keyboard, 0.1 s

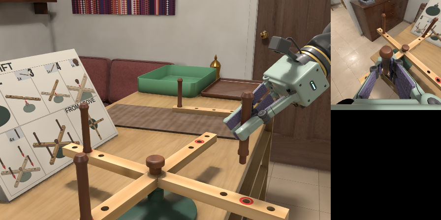R 128 196 520, -75 61 -25, -33 -1 94, 14. Base. Camera 400, 0 31 95, 100 0 0

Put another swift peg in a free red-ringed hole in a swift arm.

> d1 f5 s14 q1 x14
